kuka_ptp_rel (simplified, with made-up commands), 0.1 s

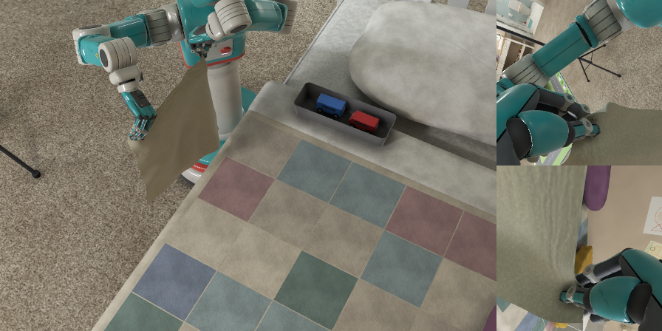R joints 152 45 -97 69 93 -74 -32, 498 -233 298, 43 -44 -79, 71 70 0, 0, tips 11 30 82, 15 36 84, 3 30 83, -9 28 80, -18 30 72. L joints 144 -1 -67 45 139 -107 -63, 330 -61 303, 10 -10 -99, 71 70 0, 0, tips 12 -30 82, 15 -36 82, 4 -30 82, -7 -28 37, -15 -27 34. Torso joints 7. Camera 1257 -161 1308, -52 10 -85, 26 97 -5

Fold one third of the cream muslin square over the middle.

R: PTP_REL {A1 -0.76, A2 1.84, A3 -0.32, A4 3.57, A5 -1.09, A6 1.10, A7 1.89}
L: PTP_REL {A1 -1.25, A2 0.68, A3 -1.31, A4 2.54, A5 0.47, A6 1.14, A7 0.61}
